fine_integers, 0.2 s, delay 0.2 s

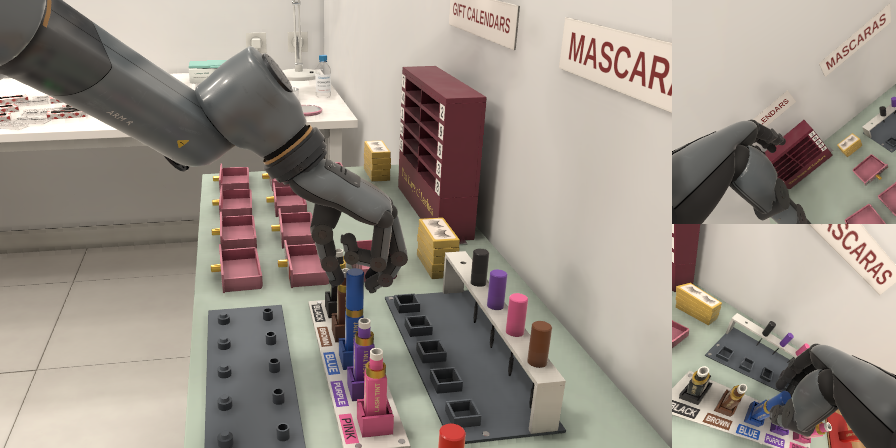R 542 -276 112, -1 0 -100, 99 -17 -1, 22, tips 17 28 124, 25 66 125, 6 66 124, -13 41 66. L 543 113 391, 0 0 -100, -100 0 0, 96, tips 17 13 122, 29 -106 123, 6 -107 125, -18 -107 121. Base. Camera 442 -925 448, 11 91 -39, 99 -12 0
54155,-27588,11211,-23952,-20216,189,2169,1679,2761,12364,2522,6588,12500,560,6572,12449,-1316,4059,6555,54313,11319,39071,22212,-22212,5,9600,1694,1266,12196,2906,-10599,12349,560,-10692,12459,-1799,-10699,12100,0,0,0

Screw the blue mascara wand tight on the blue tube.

54037,-27661,11263,-16666,-26445,1,2165,1684,2733,12361,2490,6551,12498,560,6496,12446,-1327,4074,6587,54319,11344,39040,22214,-22214,2,9600,1694,1266,12196,2906,-10599,12349,560,-10691,12459,-1799,-10699,12100,-19,-1,-1
